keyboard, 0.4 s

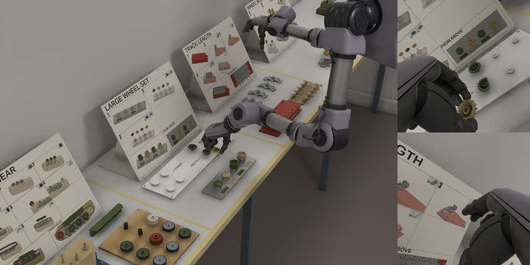R 247 1035 2373, -18 94 29, -56 -34 76, 96, tips 15 -12 123, 26 105 124, 5 106 125, -16 106 122, -40 102 103. L 71 1195 1750, -4 100 2, 86 4 -51, 27, tips 15 -27 124, 22 -69 125, 5 -69 125, -12 -42 56, -28 -40 51. Base. Camera 1274, 0 54 84, 100 -1 0

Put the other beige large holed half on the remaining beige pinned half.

L> d24 f2 s64 x15
